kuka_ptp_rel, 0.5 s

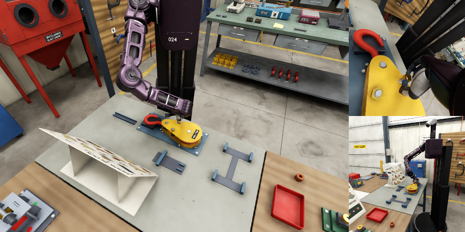R joints 59 12 -116 88 97 -68 -110, 245 1 81, 0 1 -100, -100 -7 0, 8, tips 15 25 90, 15 52 91, 5 37 54, -8 35 48, -18 35 44. Torso joints 907. Base. Camera 918 -58 787, -70 4 -71, 4 100 2

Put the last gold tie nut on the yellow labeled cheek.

PTP_REL {A1 -0.97, A2 -0.94, A3 -0.27, A4 -2.10, A5 -0.38, A6 -0.06, A7 -0.48}
GRIP(0.0)
